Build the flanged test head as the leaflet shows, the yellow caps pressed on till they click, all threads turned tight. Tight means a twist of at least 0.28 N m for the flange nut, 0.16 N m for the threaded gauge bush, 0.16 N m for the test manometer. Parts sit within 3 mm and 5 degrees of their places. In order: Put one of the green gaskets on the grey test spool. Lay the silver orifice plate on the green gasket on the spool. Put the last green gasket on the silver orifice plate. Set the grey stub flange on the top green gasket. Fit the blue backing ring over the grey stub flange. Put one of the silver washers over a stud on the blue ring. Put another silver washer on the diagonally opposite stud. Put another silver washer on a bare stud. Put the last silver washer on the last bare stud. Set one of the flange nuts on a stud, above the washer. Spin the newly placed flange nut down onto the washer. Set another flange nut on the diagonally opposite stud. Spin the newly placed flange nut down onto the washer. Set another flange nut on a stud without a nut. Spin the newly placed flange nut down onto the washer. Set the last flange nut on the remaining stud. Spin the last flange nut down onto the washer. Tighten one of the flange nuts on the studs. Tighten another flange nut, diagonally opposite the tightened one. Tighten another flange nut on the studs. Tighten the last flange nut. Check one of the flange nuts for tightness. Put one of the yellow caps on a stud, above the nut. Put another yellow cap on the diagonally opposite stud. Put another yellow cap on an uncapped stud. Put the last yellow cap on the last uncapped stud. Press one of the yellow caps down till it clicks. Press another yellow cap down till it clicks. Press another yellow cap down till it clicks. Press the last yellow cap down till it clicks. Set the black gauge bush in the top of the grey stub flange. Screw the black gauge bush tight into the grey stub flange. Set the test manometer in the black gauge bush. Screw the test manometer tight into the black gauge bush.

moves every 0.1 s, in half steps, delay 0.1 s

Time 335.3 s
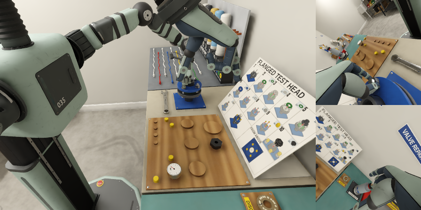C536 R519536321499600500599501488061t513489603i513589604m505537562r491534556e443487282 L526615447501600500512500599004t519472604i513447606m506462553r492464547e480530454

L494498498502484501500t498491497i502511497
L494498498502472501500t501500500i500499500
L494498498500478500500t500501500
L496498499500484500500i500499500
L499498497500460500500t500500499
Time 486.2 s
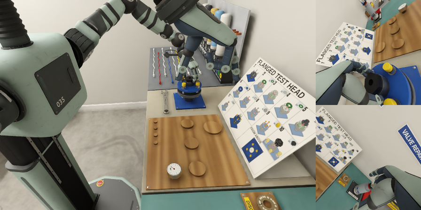C536 R519536321500600500599500488061t513489603i513589604m505537562r491534556e443487282 L534609456500600499421500561055t511494604i520426605m505426605r492466555e460516467

L499500497502392501500t502501500
L499498497500394500500e503476482
L499498497500394500500
L499496497501394498500t499500500
L501496498503394499500t499500500
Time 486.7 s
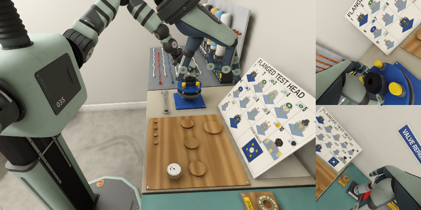C536 R519536321499600500599501488061t513489603i513589604m505537562r491534556e443487282 L534609456500600499405500468056t513495604i520426605m505426605r492466555e463509460

L501498498502394501500
L501498498500394500500
L501498498500392500500
L498498499500392500500
L499500497500400500500
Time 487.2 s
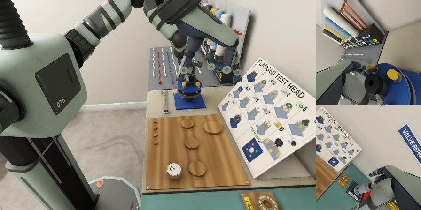C536 R519536321499600500599501488061t513489603i513589604m505537562r491534556e443487282 L534609455500600500474500404056t512495604i520426605m505426605r492466555e481513437

L497500497500436500500
hold
L496496500501496498500
Lt501498500i499502500m500502500
Lt501495500i499505500m500505500
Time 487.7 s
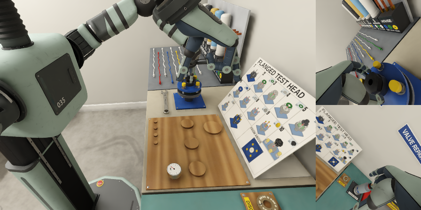C536 R519536321500600500599501488061t513489603i513589604m505537562r491534556e443487282 L534609455501600500503500400055t512494604i520427605m505427605r492466555e485517432

hold
Lt500495500i500505500m500505500
Lt500495500i500505500m500505500
Li500505500m500501500
L498498499t500496500i500505500
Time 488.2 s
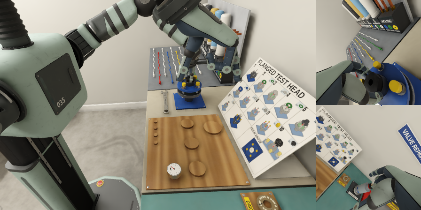C536 R519536321499600500599501488061t513489603i513589604m505537562r491534556e443487282 L534609455501600500502500400042t513488604i520434605m505432606r492466555e485517432

Lt500496500i500502500m500503499
Lt501482497i499508499m500510498r500500498
Lt503470492i499514497m500516495
L498498499500508500500t503467489i499517496m500517495r500500497
L498498499500546500500t504467489i498518496m500519495
L497498501500588500500i498518496m500518495r500500498e459462559
L497498501500608500500r500500498
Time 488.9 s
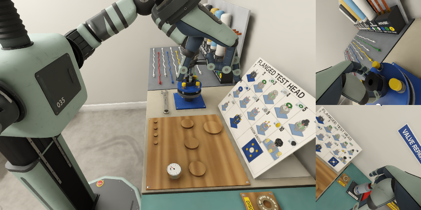C536 R519536320499600500599501488061t513489603i513589604m505537562r491534556e443487282 L534609455500600500470500405037t512485604i520436605m505434605r492466552e481512438

L496498500500610500500r500500498
L496498499500608500500
L496500499500608500500t503469489i498517496m500517495r500500498
L497500497500606500500t503469490m500516495r500499498
L497498497501606498500t502474492i498515497m500514496
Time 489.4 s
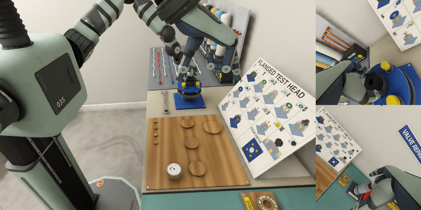C536 R519536321499600500599501488061t513489603i513589604m505537562r491534556e443487282 L534609456500600500407500464037t513485604i520435605m504435605r492466549e462509461

L497498497500610500500t502471490i498517496m501516495r500499498
L497498497500614500500t503467489i498519496m501518495e490536530
L497498497500614500500r500499499
L497498497501614498500
L497498497501612498500m500518494
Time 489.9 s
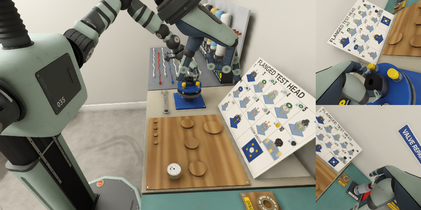C536 R519536321499600500599501488061t513489603i513589604m505537562r491534556e443487282 L534609456500600500420500560037t513485604i520436605m505434606r492465547e462518467

L497498497500612500500
L495498496499612502500
L494498498500610500500
L490498498500576500500t496467488m501515494
L486498499501534503500
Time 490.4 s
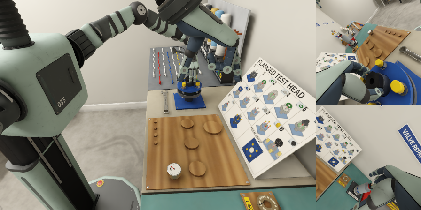C536 R520536321499600500599501488061t513489603i513589604m505537562r491534556e443487281 L536609456501600500507500600034t522484604i519435606m503438605r492464547e476534460

Lt488469489i500520495m503513496
hold
L484498498499502502500t486469488m503513495
L486498499t490472491i500518496m503512496
L486498499499492502500t495489498i500508499m501505499
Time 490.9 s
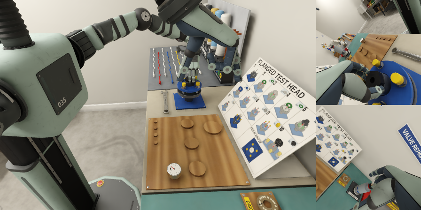C536 R520536321499600500599501488061t513489603i513589604m505537562r491534556e443487281 L536609456501600500512500599034t523483604i518435606m502438605r492464547e477535459

L486498499501480503500t501500500i499500500m500499500
L486498499501482503500t501501500i500499500
hold
Lt502500500i501499500m501500500
Lt501501500i500498500m501499500
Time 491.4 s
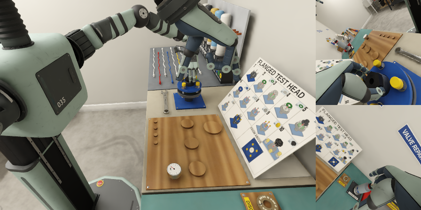C536 R519536321499600500599501488061t513489603i513589604m505537562r491534556e443487282 L535609456501600500502500600039t523486604i518432606m501435606r492464547e475533460

L492498499t499506500i500494500m502496500r500501502
Lt494511500i501492500m502492499r500501504
Lt492509500i502493500m502490499r500501504
Lt492505500i502497500m503495500r500501505
Li501500500m502499500r500501504
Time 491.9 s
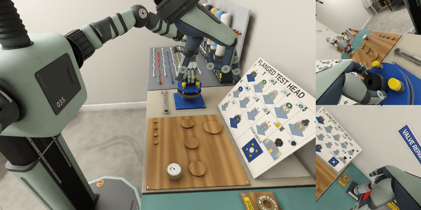C536 R519536321499600500599501489061t513489603i513589604m505537562r491534556e443487282 L534609456500600500502500600057t517495605i519424606m503425605r492465551e475533461

L497480497t497500500i500502500r500501504
L497460497500498500500
L492452477500488500500m500501500
L484456455500478500500
L486468460500480500500
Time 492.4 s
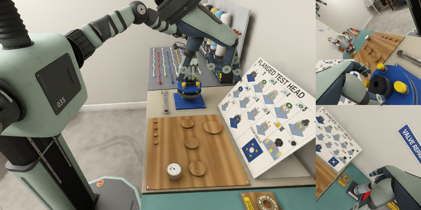C536 R519536321499600500599501488061t513489603i513589604m505537562r491534556e443487282 L534602453500600500496500600057t513495605i520426606m505426605r492467555e472522460

Lt499500500e484480502
L497498497
Le494506509
L493498480500492500500t500504500i500496500m500496500
L482494443500476500500t500505500m500495500e474470507
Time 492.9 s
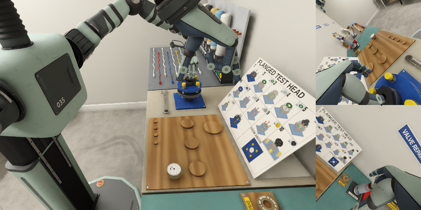C536 R520536321499600500599501488061t513489603i513589604m505537562r491534556e443487282 L533600449500600500489500599057t513495605i520426606m505426605r492467555e468519461

L474496419500464500500t500504500e467462506
L471498411501462498500e472468506
L473504412500462500500e480478503
L476510415500462500500i500499500e487486499
L476512415500462500500
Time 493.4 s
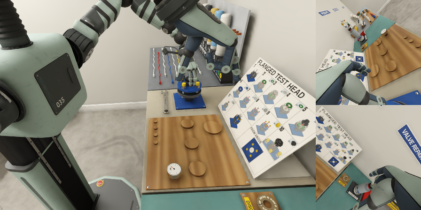C536 R519536320500600500599501488061t513489603i513589604m505537562r491534556e443487282 L527600428500600500458500591065t512500605i520422606m505421605r492467555e461511463

L477510413500462500500
L475510412500462500500
L475514412500462500500
L477516413501462498500
L476516415500462500500
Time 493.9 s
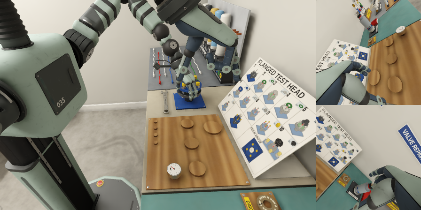C536 R519536321499600500599501488061t513489603i513589604m505537562r491534556e443487282 L521604405500600500429500571066t512500605i520421606m505421605r492467555e466507455

L475516417498462499500
L476518415498462499500
L476518415500460500500e552490387
L476518415500460500500
L476520415500462500500
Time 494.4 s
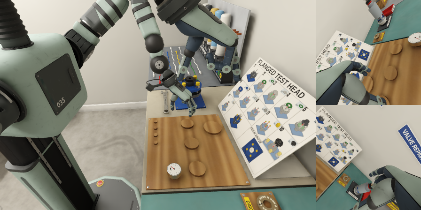C536 R519536321499600500599501488061t513489603i513589604m505537562r491534556e443487282 L516609383500600500409500542066t512500605i520421606m505421605r492467555e478503428

L475520417500462500500
L477520418500460500500
L477520418498460499500
L477522418499460497500
L477524418501460498500e491552393
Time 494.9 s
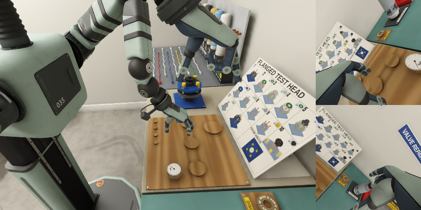C536 R519536320499600500599501488061t513489603i513589604m505537562r491534556e443487282 L510615360500600500400500508066t512500605i520421606m505421605r492467555e479508390

L478524420500462500500e501568421
L478524425500464500500e507578438
L481522439500470500500e505572450
L486518455498478499500e501560464
L493512475499486497500e500540478
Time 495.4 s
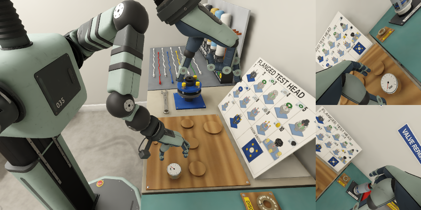C536 R519536320499600500599501488061t513489603i513589604m505537562r491534556e443487282 L505621340500600500403500476066t512500605i520421606m505421605r492467555e480525373

Le501520492
L497500501
hold
hold
hold
